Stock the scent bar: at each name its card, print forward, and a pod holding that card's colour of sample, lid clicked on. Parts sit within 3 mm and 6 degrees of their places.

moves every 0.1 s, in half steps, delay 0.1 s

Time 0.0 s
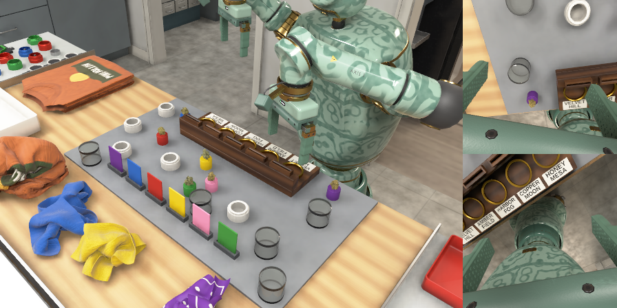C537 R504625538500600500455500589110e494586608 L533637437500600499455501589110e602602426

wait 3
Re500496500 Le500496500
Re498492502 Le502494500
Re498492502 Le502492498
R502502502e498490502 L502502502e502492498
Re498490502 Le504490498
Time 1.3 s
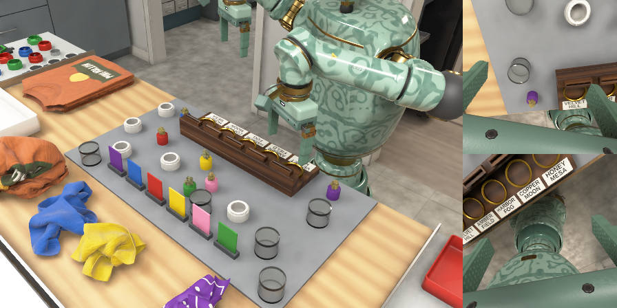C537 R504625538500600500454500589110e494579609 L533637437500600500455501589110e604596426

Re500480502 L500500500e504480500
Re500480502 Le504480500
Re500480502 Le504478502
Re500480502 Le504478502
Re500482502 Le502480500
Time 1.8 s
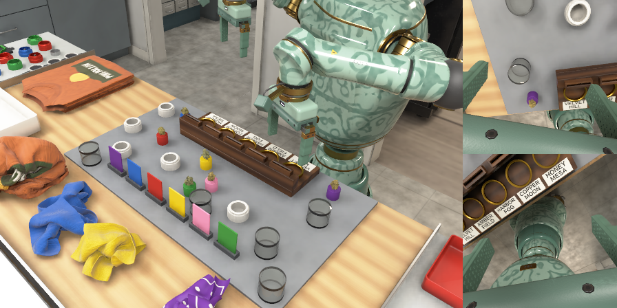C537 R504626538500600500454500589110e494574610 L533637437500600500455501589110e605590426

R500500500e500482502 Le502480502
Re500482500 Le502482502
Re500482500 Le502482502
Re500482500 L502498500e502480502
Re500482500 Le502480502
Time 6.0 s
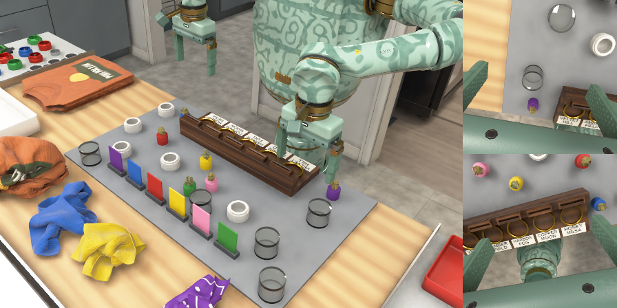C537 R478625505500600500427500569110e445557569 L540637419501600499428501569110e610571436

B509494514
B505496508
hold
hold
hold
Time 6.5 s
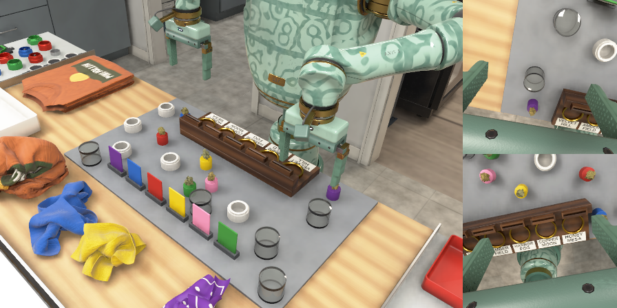C537 R476625501500600500424500565110e440557562 L541637417501600499425501566110e611571437

hold
hold
R514524487 L515520521500500500493
R527552471 L530540543500500500484
R535570461 L540554555
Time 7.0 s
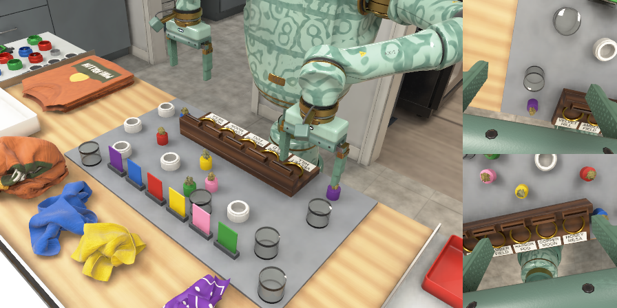C537 R478629499500600500424500565110e441560557 L544640421501600499425501566094e615573437

R535580461500502500485 L544558562500500500491
R525590471 L544560566
R517596483498500500468 L544562568502500500490
R508602492 L546562568
R502602496498502500483 L548562568500502500491
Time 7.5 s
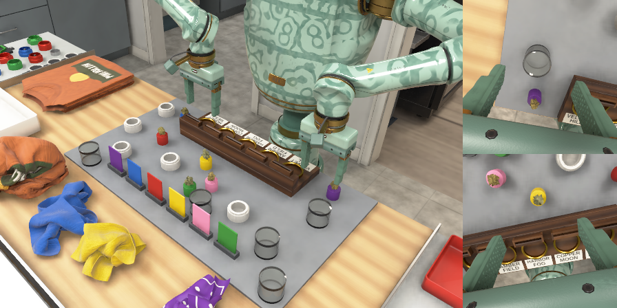C537 R485650491500600500425500566078e446572547 L554654436500600499425501566075e624578439

R500600498 L546562566
R500596500500500502492 L546562566502500500491
R500574500 L544560564
R500552502 L544560562500500500496
R500524500 L534546549
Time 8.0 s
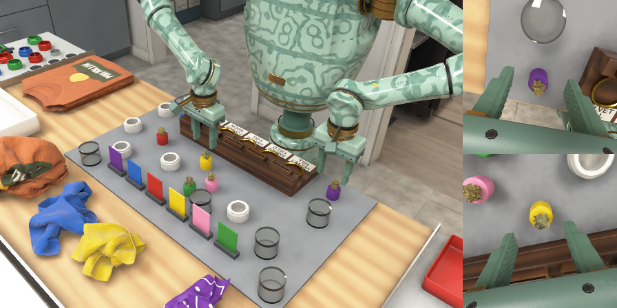C537 R485677490500600501425499566053e449589543 L568674455500600500425500566053e633587444

R500508502 L525530535
L511514518
hold
hold
hold
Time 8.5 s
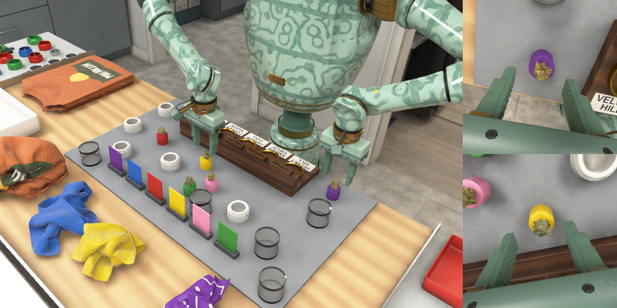C537 R485680490500600500425499566053e450590543 L572679462500600500425500566053e634590444

hold
R502520504498502498500 L500520502
R502542506 L500542504e480514493
R502548506 L500546504
R502542502 L500540500
R502530500 L500528500
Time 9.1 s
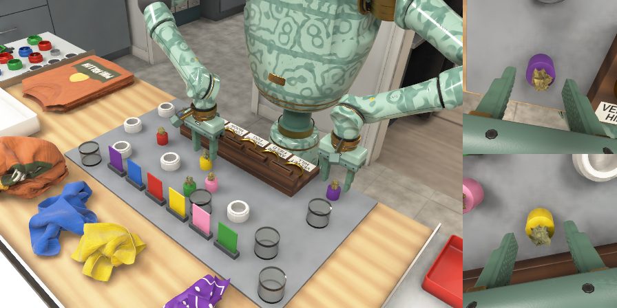C537 R485687491501600500425501567053e450595544 L572686462500600500425500566053e630592443

R502518500 L500516502
L500506500
hold
R500500502
R500500500500500500478 L500500502500500500478
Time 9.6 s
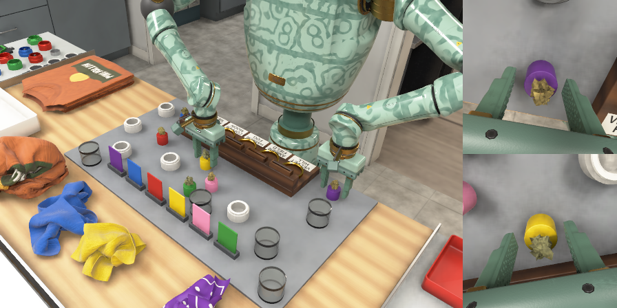C537 R486691491501600500425501567053e452598543 L572691462500600500425500566053e629594443

hold
hold
hold
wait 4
R500494502 L500494500
R496470502 L498466500
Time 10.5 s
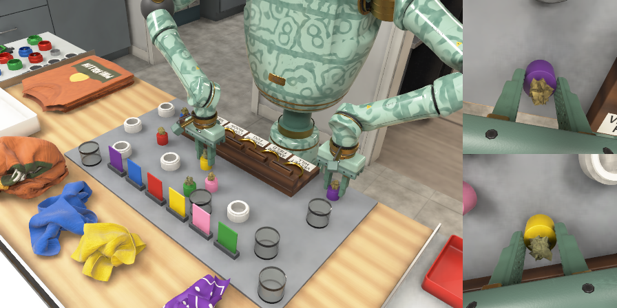C537 R486691491501600500425501566034e452598543 L572691462500600500425500566034e629595443

R488444502 L492436498
R468432503 L470426487
R448434504e469458527 L445434476
R428446501e469466535 L421458467
R416466501 L407482461
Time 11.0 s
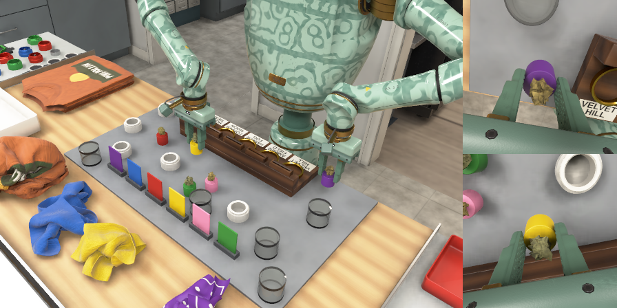C537 R477676492500600499425501567034e446589547 L564675458500600500425500566034e628589442

R418494501 L403492459
R428522501 L401496460500500502500e411498483
R454534502 L401496464e408498489
R482534501 L401496466
R498520500 L401496472
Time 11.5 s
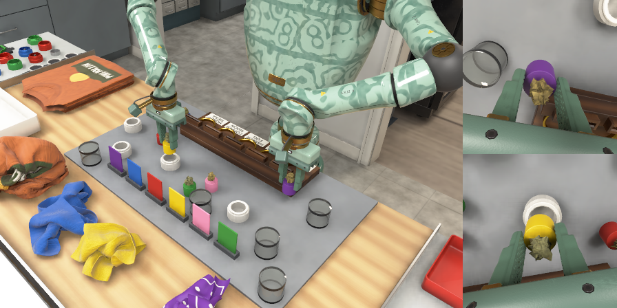C537 R459680492501600500425501567034e442590553 L534674447500600500425500566034e600588437

L399498478
L402508484
L410520491
L438530496
L472534499
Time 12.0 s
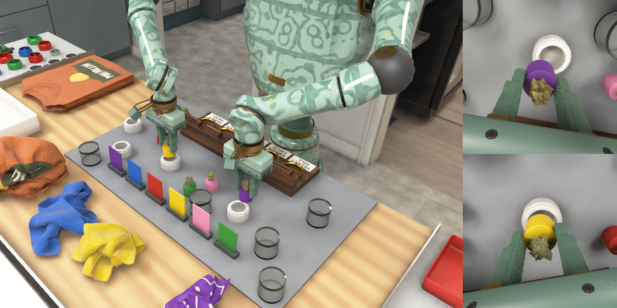C537 R459681492500600500425500567034e442590553 L511676444500600501425500566034e579592440

L492524498
hold
L502500500
hold
hold
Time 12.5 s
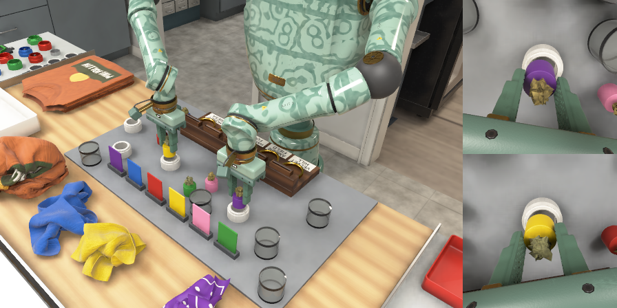C537 R459681492500600500425500567034e442590553 L508681444500600500425500566034e575595442

hold
R500508504 L500502504
R500516506 L498506508
R500520504 L498508506
R500522502 L498506502
R500524500 L500512502
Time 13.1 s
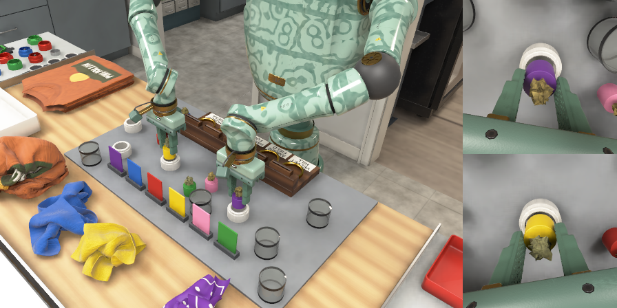C537 R459684493500600500425500567034e443592553 L508682444500600500425500566034e574596442

R500524500 L502520502
R500520500 L502524500
R500514500500500500512 L500524500
R502506500 L500520500
L502514500500500500512
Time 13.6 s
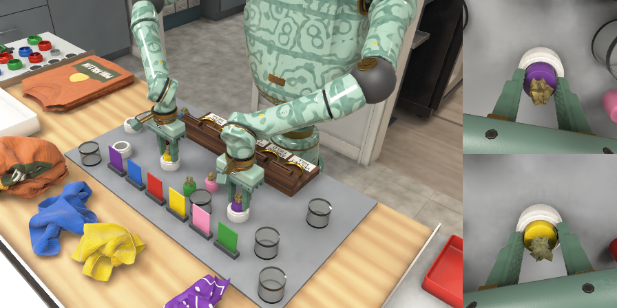C537 R459690493500600500425500567046e444596552 L508687444500600500425500566034e573600444

L500506500
hold
hold
R500496500500502500500
R500474500500512500500
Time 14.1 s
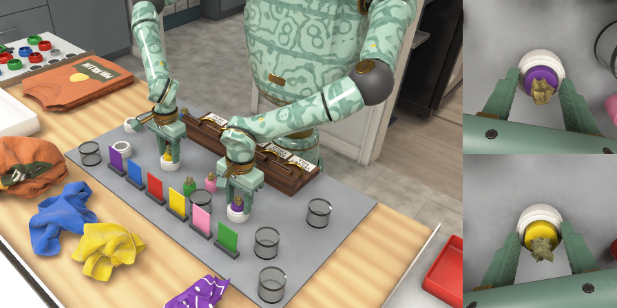C537 R459690493500600500425500567046e444596552 L508689444500600500425499566046e573601444

R500448502500522500500 L502496500500500500505
R500434506500530500500 L502470500
R502434512500536500503 L504440494498500500511
R505440528500538500500 L517430473
R506454546500538500500 L530438449500500500506
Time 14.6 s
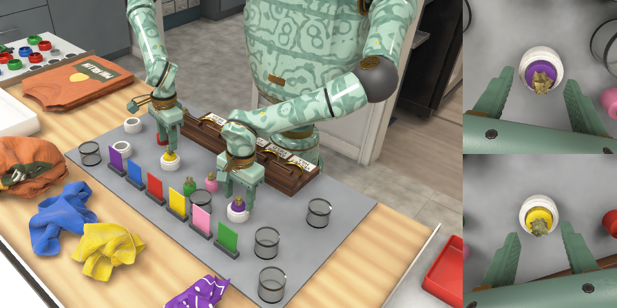C537 R459677494500600499442501581049e441588556 L508683444500600500425500566057e575597443

R506474560502538500500 L542462431
R506492566502538500500 L549488420500500498506e538488489
R507504570500536500500 L551506416e532500493
R507508572500536500500 L547512422500500500503e528508497
R507510570502536500500 L536518443
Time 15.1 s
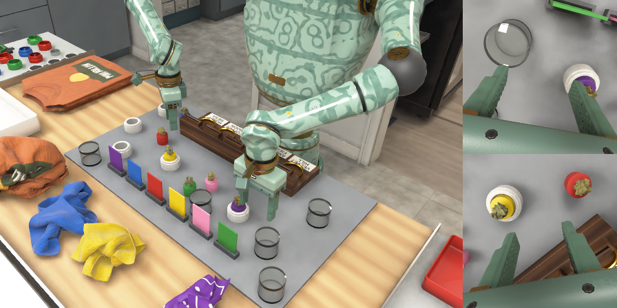C537 R461671512500600499477501597049e433585573 L521676423500600500425500566072e587593438

R507508570502538500503 L521522465
R507510570500538498500 L508516486
R507510570500538498500
R507508570500536500500
R507508572502536500500 L502500500
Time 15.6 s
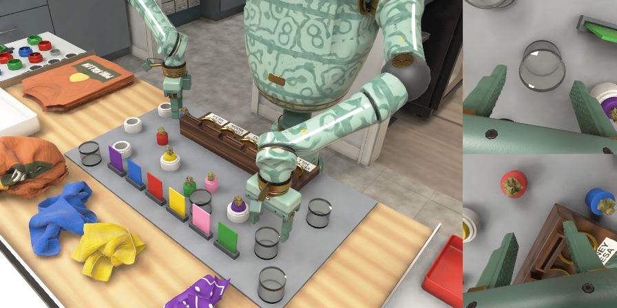C537 R463674531500600499513501599052e431587590 L524679416500600500425500566072e587595439

R507512570502538500500
R506516566500538500500
R506522554500532500500
R505526538500524500500
R501516518500514500500
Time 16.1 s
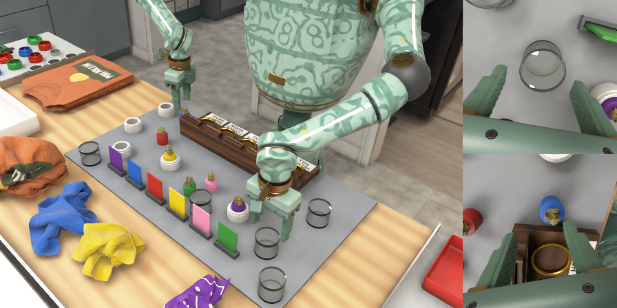C537 R465678548500600499545500589052e432591604 L525679416500600500425500566072e587595439

R500504504
R502500500
hold
R502502502 L500502502
R504520504502500500500 L498526502
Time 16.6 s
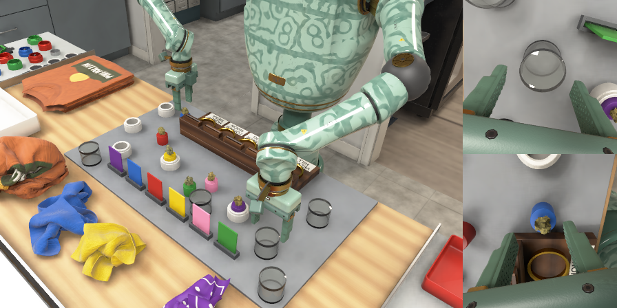C537 R465680549500600499548500588052e432591605 L524679416500600500425500566072e587595439

R506542506 L496550504
R504548504 L496560502
R500542502 L500558502
R500530500 L500540502
R500518500 L502522500
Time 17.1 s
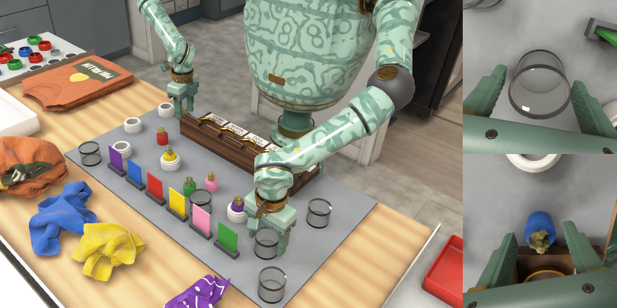C537 R466691550500600501548499588052e433597602 L524693416500600500425500566072e582604442

L500510500
hold
R502500500
R502500502500500500480 L502498500500500500476
hold
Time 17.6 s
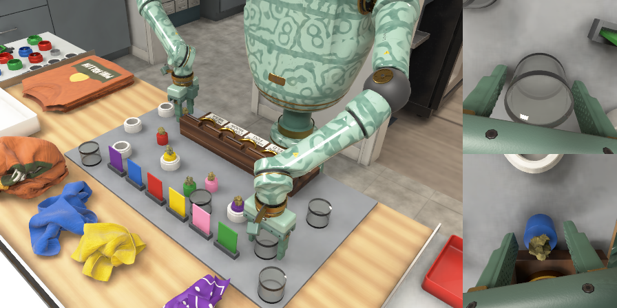C537 R466692550500600500548500588052e433598601 L524695416500600500425500566071e582605443

L500498500
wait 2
R500500500500500500497
L500494502500500500490
L498470504
R500496500 L496442512
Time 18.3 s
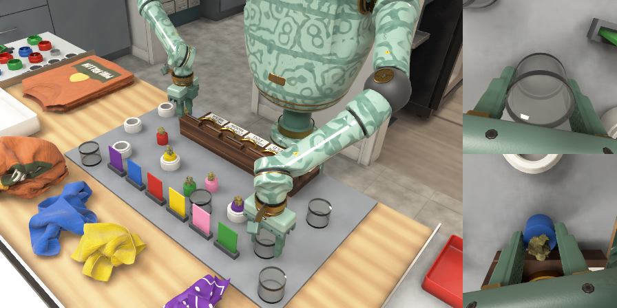C537 R466692550500600501548499588034e433598601 L524692417500600500425500566055e583603442

R500484500500490500500 L483432531e513454482
R500470500500480500500 L472436553e498456488
R498464502500472500500 L461448571e486466495
R498464504500466500500 L455464578e474476501
R496464506500462500500 L453476580
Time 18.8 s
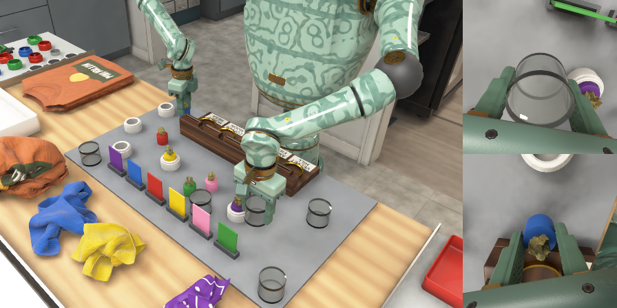C537 R465685550500600500530500595034e432593603 L515677431500600500425500566055e582593440

R494464508500462500500 L455482578
R490468510500464500500 L468494559
R486474513502464500500 L481508535
R479476517502464500500 L491510516
R477480519500462500500
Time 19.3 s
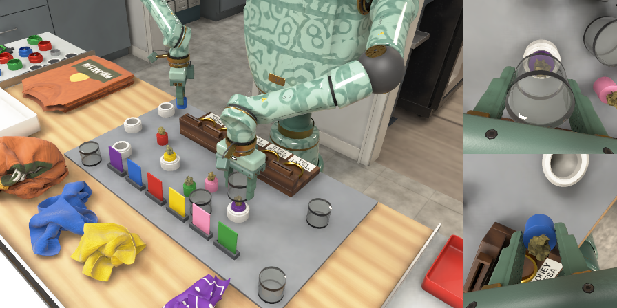C537 R462676553500600501494499600034e432586609 L508676445500600500425500566055e575593442

R475488519500462500500
R473492521500464500500
R473494523500464500500e511496538
R473498523500462500500
R473504523500462500500
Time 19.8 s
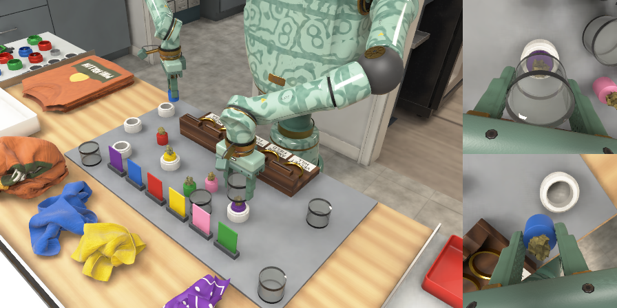C537 R455674559500600500463500593034e434583617 L508677445500600500425500566055e575593442

R473506521500464500500e511502528
R475514519502464500500e509510522
R479520517502464500500e505508514
R486524511500464500500e500502500
R492524506500470500500
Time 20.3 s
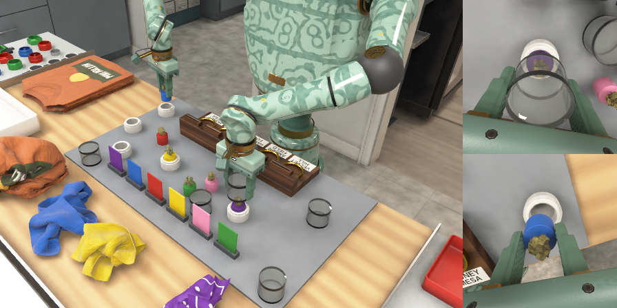C537 R448678564500600501433500575034e437584623 L508676445500600500425500566055e575593442

R498516502500482502500
hold
hold
hold
hold
R500506500 L502512502
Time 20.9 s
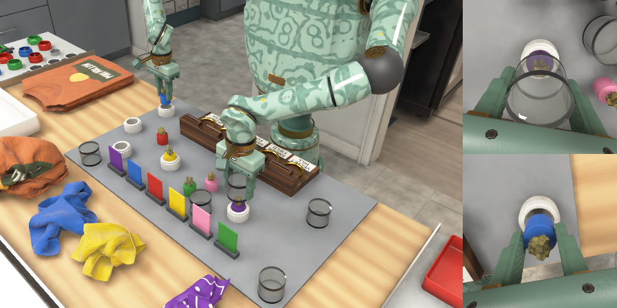C537 R448681564499600501425499566034e436585622 L508676445500600500425500566055e575593442

R500512498 L502528502
R500518498 L502538500
R500520500 L502540500
R500522500 L500534500
R502524502 L500526502
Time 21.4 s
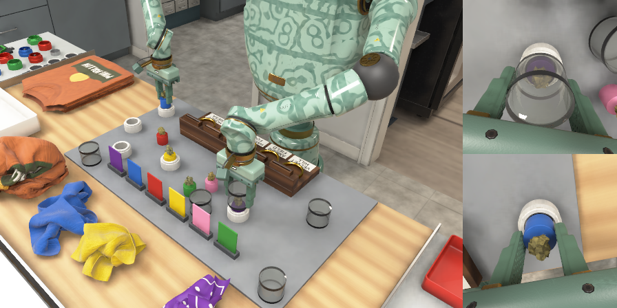C537 R448685564499600501425499566034e435586620 L508684445500600500425500566055e574597443

R500522500 L500522500
R500514500500500498512 L500522500
R500506500 L500522500
R500502500 L502530500
L502532500
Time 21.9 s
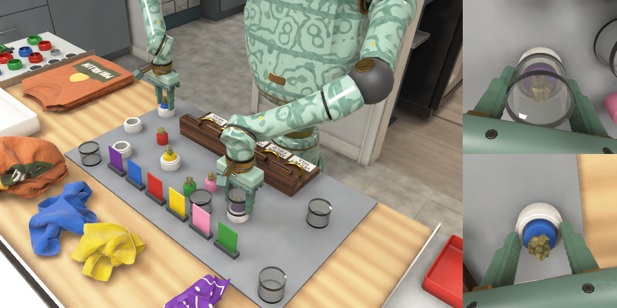C537 R448690564500600501425500566046e435588617 L508689445500600500425500566055e573601445

R498498496500500500509 L502528500
R498484496 L502506500
R498470498500500500510 L502480502
R500458500 L500442508500506498500
R502454502498500500505 L497410520500512500500
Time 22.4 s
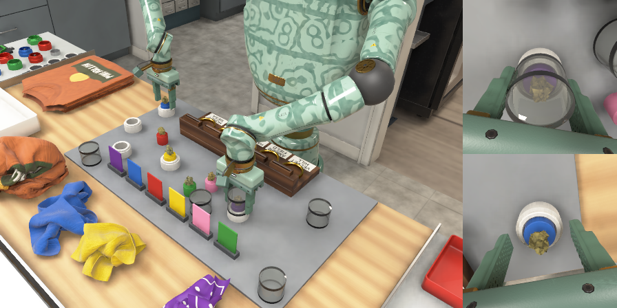C537 R448686564500600500425500567065e435587620 L508688445500600500425500566055e573600444

R502462502 L496414544500514500500e500446488
R502474502 L492432566500514500500e488452496
R500486500 L489450584502514500500
L493466594502514498500
L498474600500514500500
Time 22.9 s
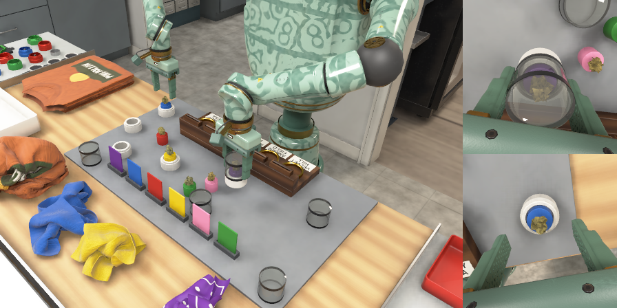C537 R448678564500600500425500567070e437584624 L506668461500600500435500576055e571587442

L504476600500514500500
L510478598502514500500
L516480599502514500500
L520480599500514500500
L521484597500514500500
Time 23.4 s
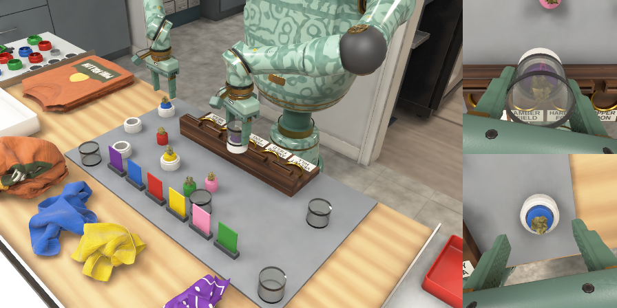C537 R448678564500600500425500567070e437584624 L509662488499600500446500584055e562582446

L521500593500514498500
L521522585500514498500
L516554559502514500500
L507576528502514500500
L504572510500510500500
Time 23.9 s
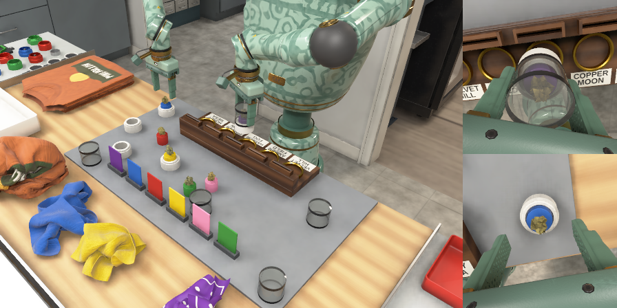C537 R448678564500600500425500567070e437584624 L514666508500600499456501590055e553586452

L502550502500506502500
L502524500
L502506498500502500500
hold
hold
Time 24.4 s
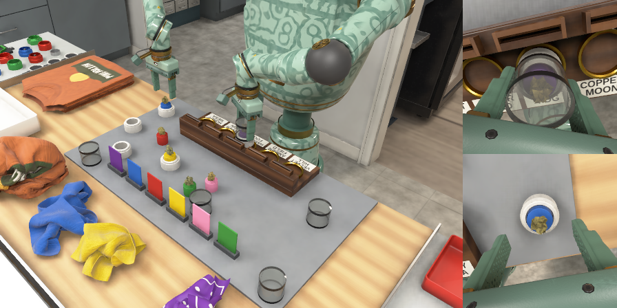C537 R448678564500600500425500567070e437584624 L514678509500600500462500592055e553595454

hold
hold
R500526500 L502502504
R500554500 L504504508
R500566500 L502506506
R500560500 L502506502
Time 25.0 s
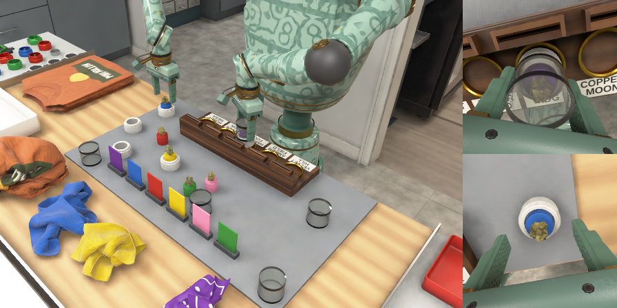C537 R448684564500600500425500566070e436586621 L514678510500600500462500592055e553595455

R500542500 L502514500
R502524500500498500483 L502520500
R502510500 L502518500
L500512500500500500511
hold
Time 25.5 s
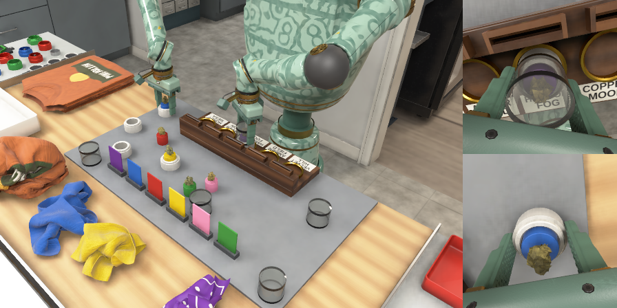C537 R448694564501600500425500566055e435590616 L514683510500600500462500592055e553599456

hold
R500498500500502500497 L502500500
R500494500
R500464500500502500500
R502432500500504500500 L500494500
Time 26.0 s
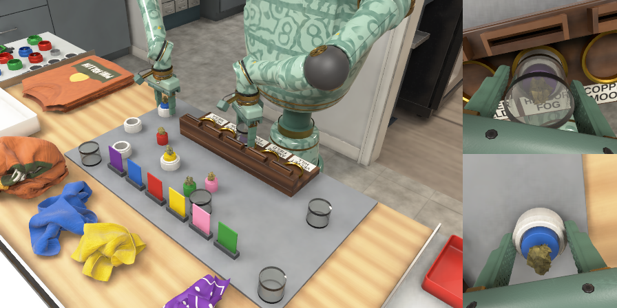C537 R448693564501600500425500567055e435589618 L515683510500600500462500592066e553599456

R512414492500506500500 L500464500498496502500
R529410479500508500500 L500430500498492504500
R549430460502508500500e487480474 L498406500498490504500
R568456444502508500500 L498396494496488504500
R576474435502508500500 L501404472496486504500
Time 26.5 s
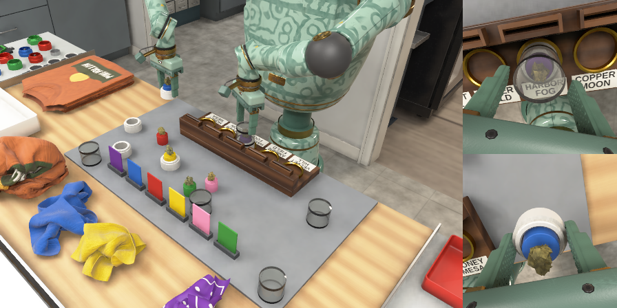C537 R454673559500600500429500571055e435583620 L514670510498600499457500590066e552589453

R580484433500508500500 L506422446496486504500e541440469
R584486433500508500500 L511462418496488504500
R584486433500508500500 L514500400496488506500
R583488431500508500500 L514520392496486506500
R581488431498508500500 L514524390496486504503
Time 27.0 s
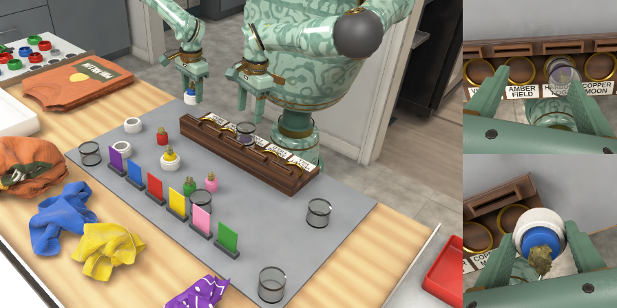C537 R478668539500600501436499577055e432587584 L516656490493600494445501584066e569577442

R580488433498508500500 L514524390496488504500
R580486435500508498500 L514524392494488506500
R582486433500508498500 L516524393494486506500
R582488433498508500500 L514524392494486504500
R582488433498508500500 L514524392496488504500
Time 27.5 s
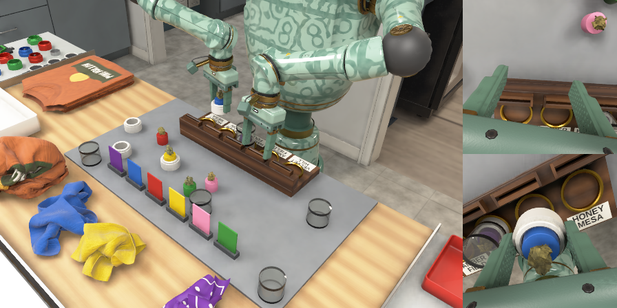C537 R500665520500600500442500582055e443592554 L520663460490599489435502576069e588582437

R578488433500508500500 L514522394496488506500
R578486433500508500500 L514522396494486506500
R582486433498508498500e573512429 L512524392494486506500
R580488435498508498500e574512437 L512524394496488506500
R578488433498508500500e580506441 L512522394494488506500
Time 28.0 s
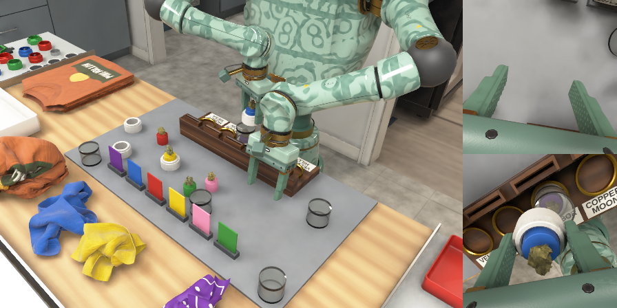C537 R523662501500600501449500586055e462594532 L523670431487598484426501567069e597587436

R581488431498508500500e586502445 L514522394494488506500
R578494435498508500500e586504455 L514522396494488506503
R570520440498508500500 L512522396494486506500
R558550450498508498500 L510520400496486506500
R533578471498508498500 L507516420496490504500
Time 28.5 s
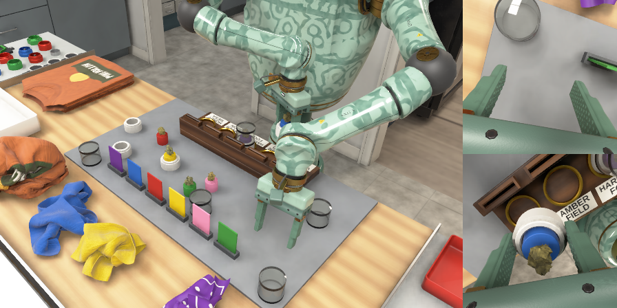C537 R544663483500600501456499590055e486598521 L527676401485596478418501558072e596593437

R508592488498506500500 L504510446496494502500
R498582498498506500500 L499504474
R496558502 L498500494
R496530502
hold
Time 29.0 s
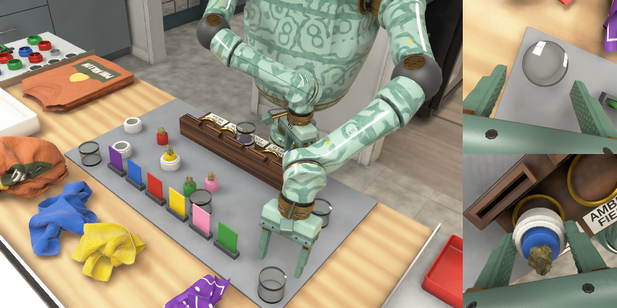C537 R547682481500600501461499592055e491607523 L528679391485596476416500554072e593595438

hold
hold
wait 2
L498498502
hold
hold
